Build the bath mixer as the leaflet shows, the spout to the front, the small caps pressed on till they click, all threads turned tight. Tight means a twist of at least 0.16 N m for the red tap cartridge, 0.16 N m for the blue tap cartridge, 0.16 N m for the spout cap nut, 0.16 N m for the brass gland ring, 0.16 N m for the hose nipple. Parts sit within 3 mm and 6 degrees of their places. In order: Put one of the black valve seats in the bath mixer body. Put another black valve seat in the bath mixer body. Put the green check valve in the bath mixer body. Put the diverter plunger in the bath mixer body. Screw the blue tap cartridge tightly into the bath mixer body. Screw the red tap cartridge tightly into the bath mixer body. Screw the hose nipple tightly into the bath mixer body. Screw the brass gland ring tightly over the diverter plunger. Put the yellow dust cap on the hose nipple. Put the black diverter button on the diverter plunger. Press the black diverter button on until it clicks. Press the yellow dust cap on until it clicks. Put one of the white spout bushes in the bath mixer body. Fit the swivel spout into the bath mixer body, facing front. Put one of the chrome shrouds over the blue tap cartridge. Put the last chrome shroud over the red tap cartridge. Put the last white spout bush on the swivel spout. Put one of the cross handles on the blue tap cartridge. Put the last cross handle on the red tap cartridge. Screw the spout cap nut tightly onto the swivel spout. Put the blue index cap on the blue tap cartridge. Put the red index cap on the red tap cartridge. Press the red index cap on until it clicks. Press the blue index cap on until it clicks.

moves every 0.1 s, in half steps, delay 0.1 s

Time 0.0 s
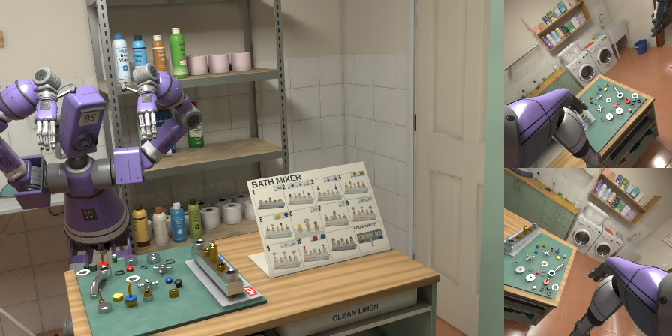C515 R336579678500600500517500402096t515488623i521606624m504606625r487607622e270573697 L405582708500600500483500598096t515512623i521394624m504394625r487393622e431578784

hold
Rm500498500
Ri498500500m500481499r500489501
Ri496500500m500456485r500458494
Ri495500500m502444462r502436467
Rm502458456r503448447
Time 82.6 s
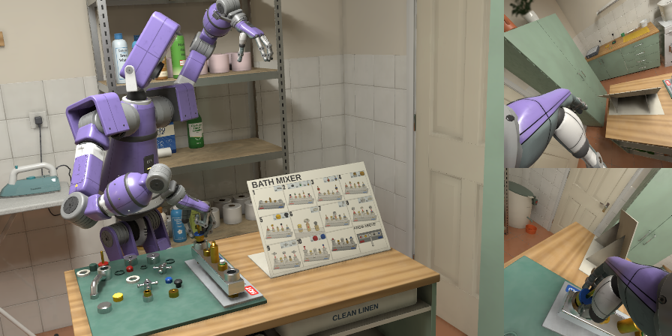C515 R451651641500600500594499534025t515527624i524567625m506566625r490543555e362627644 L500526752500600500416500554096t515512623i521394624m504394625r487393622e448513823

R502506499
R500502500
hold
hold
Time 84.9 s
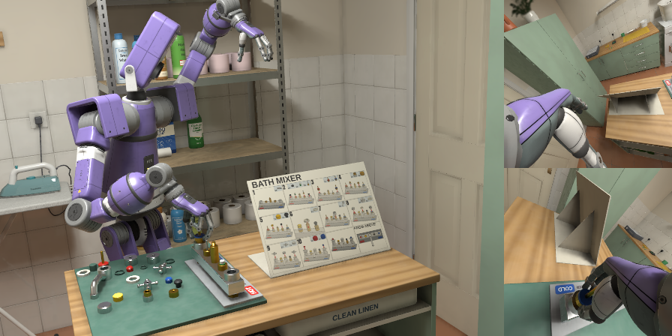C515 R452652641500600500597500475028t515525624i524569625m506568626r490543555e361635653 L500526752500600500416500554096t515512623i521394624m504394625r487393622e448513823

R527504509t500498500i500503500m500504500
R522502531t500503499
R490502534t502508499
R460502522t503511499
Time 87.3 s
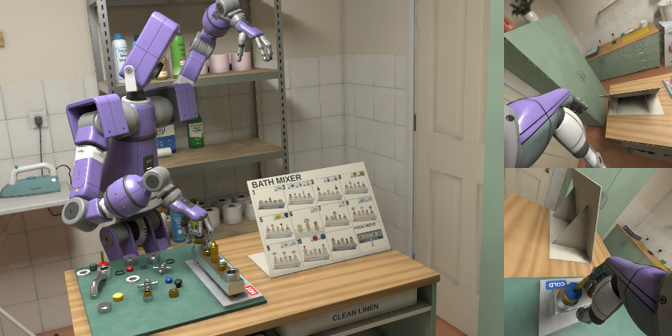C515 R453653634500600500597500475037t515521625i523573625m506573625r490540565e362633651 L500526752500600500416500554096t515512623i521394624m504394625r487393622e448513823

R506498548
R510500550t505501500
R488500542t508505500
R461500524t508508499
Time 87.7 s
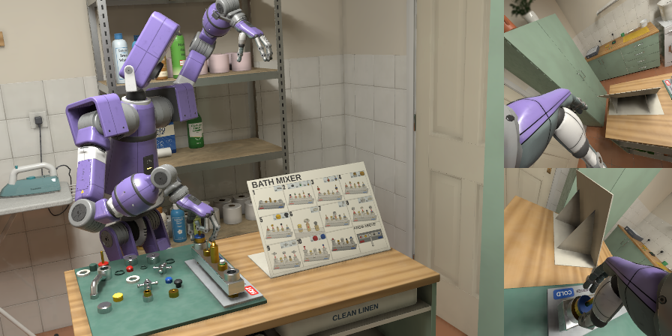C515 R455653642500600500597500475044t510514625i523573625m506573625r490540566e364635654 L499526752500600500416500554096t515512623i521394624m504394625r487393622e448513823

R459500490t503504499
R472500463t500501500
R477502451
R481502450t498499500m500495499
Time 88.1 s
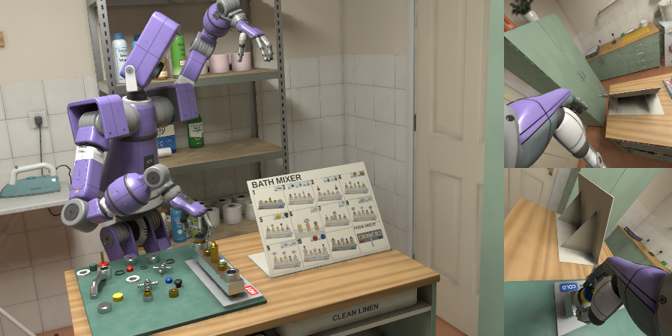C515 R449653642501600500597499475040t517521624i524576626m506577626r490540566e357635654 L500526752500600500416500554096t515512623i521394624m504394625r487393622e448513824

R520500460i499492499m500498500
R558500476i499493499
R547500508i500499499m500501500
R515500540i500501500m500501500
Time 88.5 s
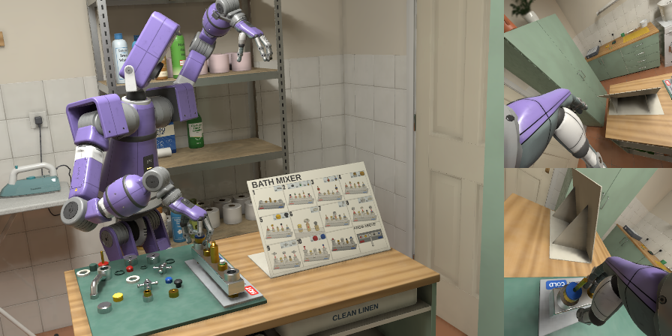C515 R453653634500600500597500475037t515521624i524572625m506573625r490540566e361633650 L499526752500600500416500554096t515512623i521394624m504394625r487393622e448513823

R507500550
R511500552
R487498541t508505500
R460498522t508508500
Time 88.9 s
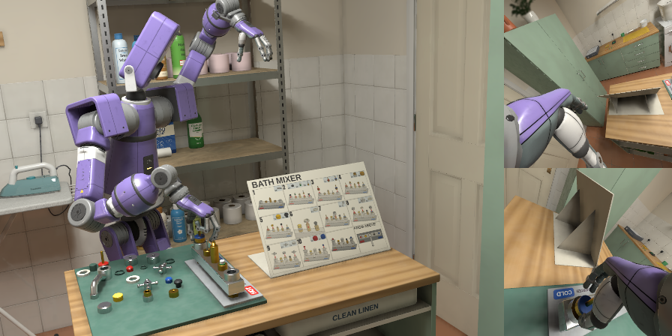C515 R455653642500600500597500475045t510514624i524573625m506573625r490540566e364635653 L499526752500600500416500554096t515512623i521394624m504394625r487393622e448513823

R459500490t503504500
R475502464t500501500e477492493
R478502453t498500500m500495499e482490490
R481502450t498499500m500494499
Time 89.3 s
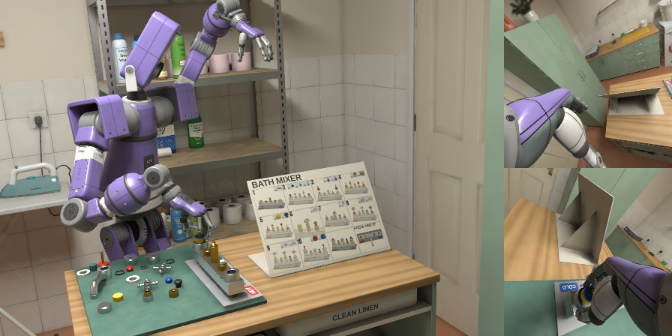C515 R449653642501600500597499475040t517521624i524576625m506577626r490540566e357634653 L500526752500600500416500554096t515512623i521394624m504394625r487393622e448513824

R519502458i498493499m500498500
R557500474i499492499
R546500509i500498500m500501500
R515500540i500500501m500501500
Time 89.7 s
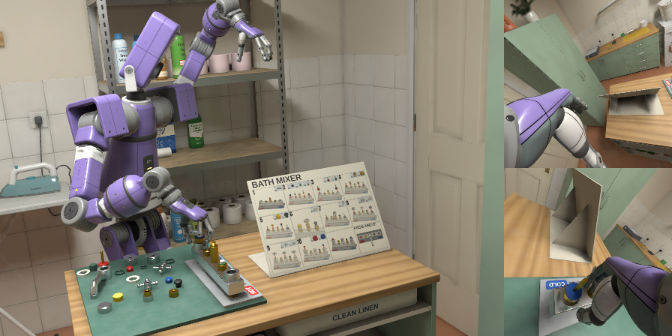C515 R453653634500600500597500475037t515520624i523573625m506572625r490540566e361633650 L499526752500600500416500554096t515512623i521394624m504394625r487393622e448513823

R507500550
R510500550i500501500
R487498541t509506500
R460498522t508509500
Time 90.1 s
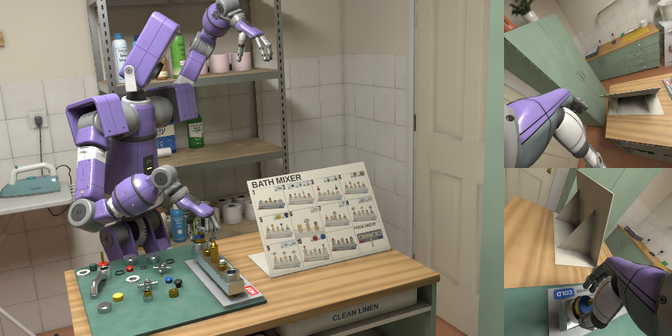C515 R455653642500600500597500475045t510514624i524573626m506573625r490540566e364635653 L499526752500600500416500554096t515512623i521394624m504394625r487393622e448513823

R460500489t503504500
R475502464t499500500
R478502453
R481502450m499495499
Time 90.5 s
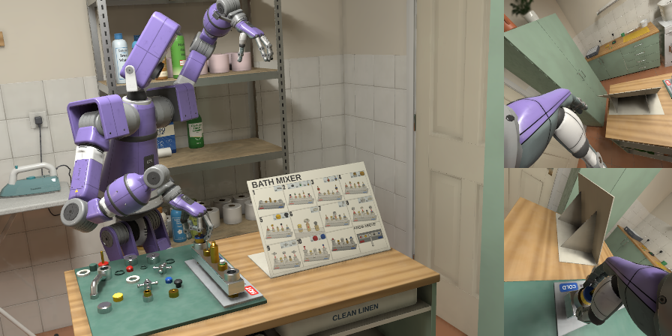C515 R449653642501600500597499475040t517522624i524575626m507577626r490540566e357634653 L500526752500600500416500554096t515512623i521394624m504394625r487393622e448513824

R520502460i498493499m500498500
R557500474i499493499
R547498508i500498500m500501500
R512500539i500500501
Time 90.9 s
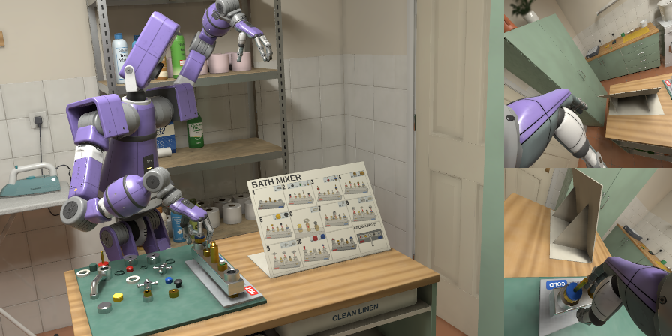C515 R453653634500600500597500475037t515520624i523573625m506573625r490540566e361632650 L499526752500600500416500554096t515512623i521394624m504394625r487393622e448513823

R505500551
R510500550i500501500
R490500541t507505500
R461500521t507508500
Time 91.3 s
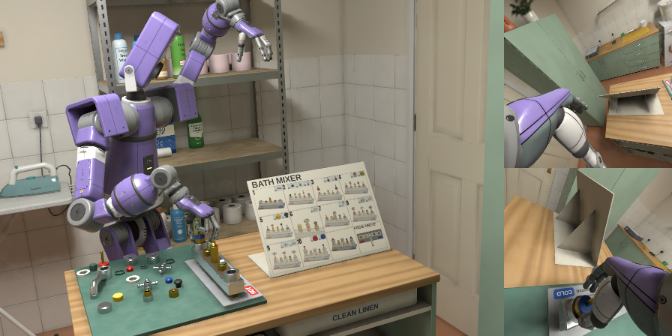C515 R455653642500600500597500475045t511514624i523573626m506574625r490540566e364635653 L499526752500600500416500554096t515512623i521394624m504394625r487393622e448513823

R460500489t502504500
R476498468t500501500
R499492472m500496499
R515488491t499499500m500495499
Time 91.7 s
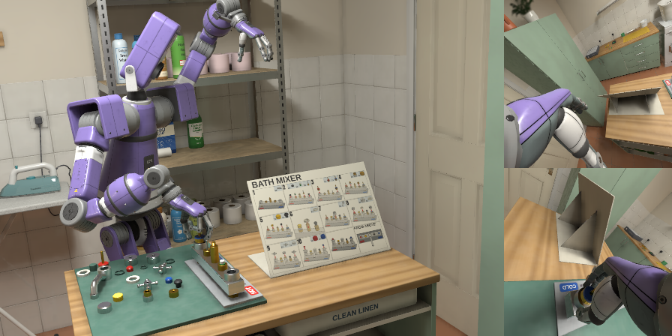C515 R449653642501600500597499475040t516521624i524575626m506577626r490540566e357634653 L500526752500600500416500554096t515512623i521394624m504394625r487393622e448513824

R516488499i499496500
Ri500499500
Rm500501500
hold
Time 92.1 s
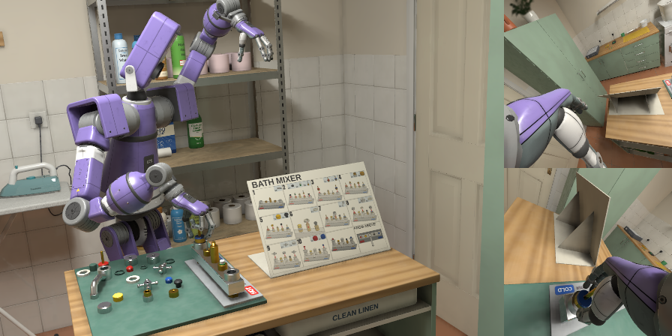C515 R451651641500600500597500475037t516521624i524573626m506573625r490540566e360633651 L500526752500600500416500554096t515512623i521394624m504394625r487393622e448513823

hold
hold
R511508491
R521514489
R526510508
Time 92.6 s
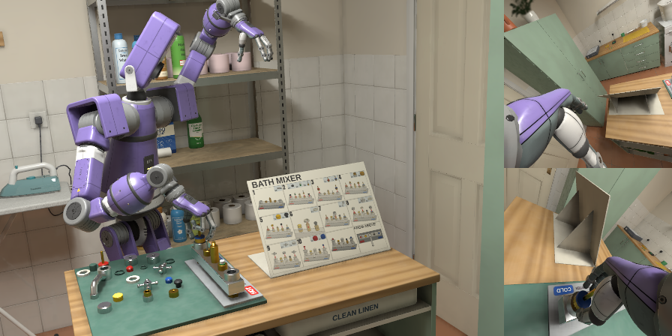C515 R453652640500600500597500475039t515519624i524573625m506574625r490540566e361633651 L500526752500600500416500554096t515512623i521394624m504394625r487393622e448513823

R521502530t500503500
R490500534t502507500e493512519
R459500521t503509500
R457500491
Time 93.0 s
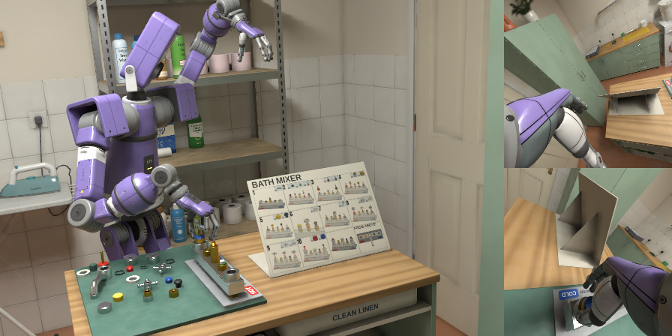C515 R453653645500600500597500475040t514519625i524573625m506574625r490540566e363635654 L500526752500600500416500554096t515512623i521394624m504394625r487393622e448513823

R475500464t500501500
R480502452t500499500m500495500
R481502450499502503500m500494500
R518500461i498493499m500498500
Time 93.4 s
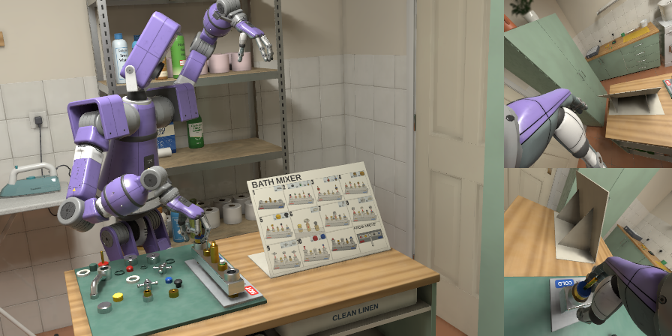C515 R448653638501600500597499475041t515521625i525579626m506574625r490540566e356633652 L500526752500600500416500554096t515512623i521394624m504394625r487393622e448513824

R558500476i499493499
R547500508500500500500i500498500m500501500
R517500539i500501500
R507500550
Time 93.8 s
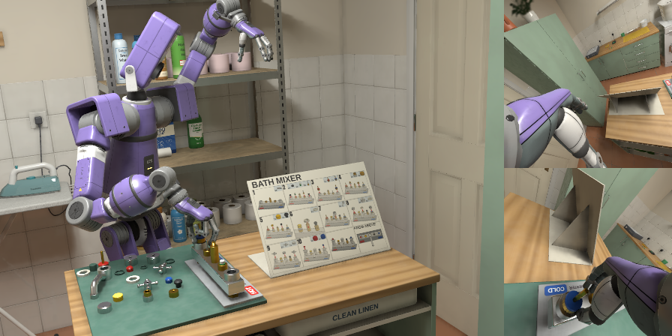C515 R455653636499600500597501474037t513520624i524572625m506573625r490540566e363633650 L500526752500600500416500554096t515512623i521394624m504394625r487393622e448513823

R510498550i500501500
R488498542t508505500
R460500522t508509499
R459502490t503504500
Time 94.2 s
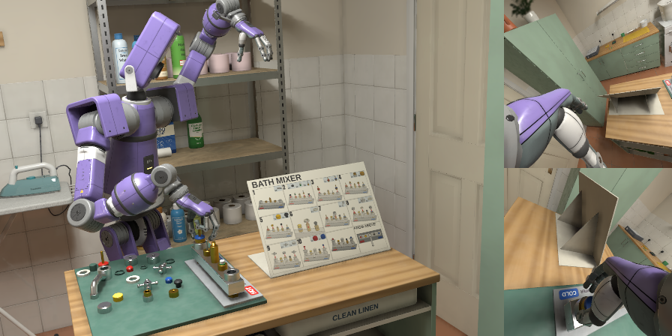C515 R453653645500600499597500475039t515519625i524573625m507573626r490540566e363635653 L500526752500600500416500554096t515512623i521394624m504394625r487393622e448513823

R475500464t499501500
R477500451t498499500m499496499
R481502450m499495499
R521502461i499493499
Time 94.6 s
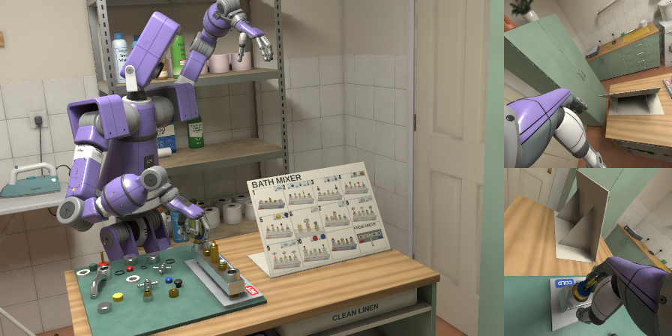C515 R447653638500600500597500475041t516521624i525579626m506574626r490540566e355633651 L500526752500600500416500554096t515512623i521394624m504394625r487393622e448513824

R558500476i499493499m500499500
R546498509i500498500m500501500
R514500538i500500501
R506500548
